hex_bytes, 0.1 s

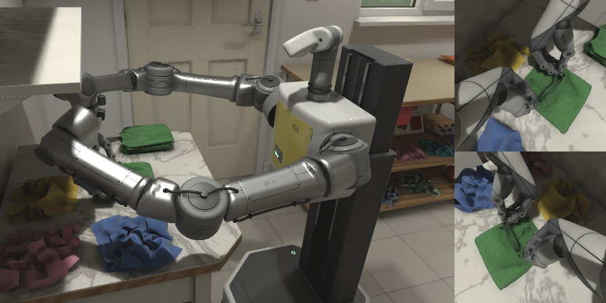R -303 605 987, 63 76 17, -51 56 -65, 0, tips 19 49 132, 25 58 134, 6 61 135, -11 55 132. L -275 605 879, 60 76 24, 80 -56 -21, 0, tips 18 -47 133, 25 -61 136, 6 -55 133, -11 -55 132. Base. Camera 1457, 2 49 87, 100 -5 0

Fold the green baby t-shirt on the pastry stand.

7F38107F7800800800FFF8008008008008008008008008008008008007FE7EC7F98038087F4FFF800800800800800800800800800800800800800800800
